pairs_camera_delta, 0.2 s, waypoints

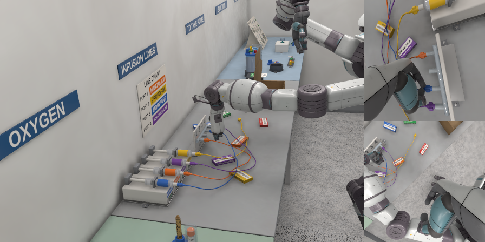R 537 -331 1816, 0 79 -61, 20 60 78, 16, tips 24 33 133, 26 83 135, 9 55 93. L 167 56 2042, 5 38 92, -20 -90 38, 0, tips 17 -48 133, 27 -66 136, 9 -56 79. Base. Camera 907, -7 -92 -38

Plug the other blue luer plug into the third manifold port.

R: position x=-2 y=+1 z=+1 rotation rx=+0.0 ry=+0.0 rz=-0.1 grip=-1 thumb thumb_x=+0 thumb_y=+0 thumb_z=+0 index index_x=+0 index_y=+0 index_z=+0 middle middle_x=+0 middle_y=+0 middle_z=+0 | L: position x=+2 y=+1 z=+0 rotation rx=+0.0 ry=+0.2 rz=+0.0 thumb thumb_x=+7 thumb_y=-3 thumb_z=-1 index index_x=+1 index_y=+7 index_z=-4 middle middle_x=+0 middle_y=+0 middle_z=+0 | base forward=+0 left=+0 turn_left=+0.0
